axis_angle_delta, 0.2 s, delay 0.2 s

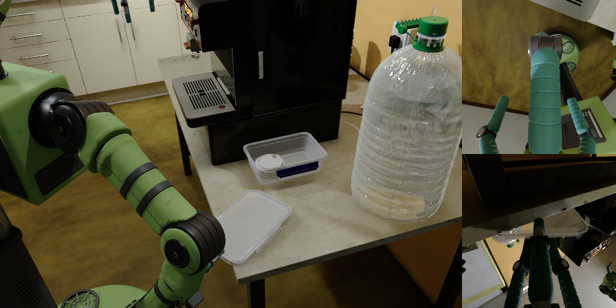R 178 -402 6, 97 -24 1, 21 84 -51, 22. L 477 -6 450, 0 0 -100, 0 -100 0, 102. Camera -347 -787 754, 70 42 -58, 48 -87 -6

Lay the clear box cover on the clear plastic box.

right position: 0.1 0.0 5.1; rotation: 0.13 0.10 -0.99 3.8; gripper: 1.2
left position: 0.0 0.0 0.0
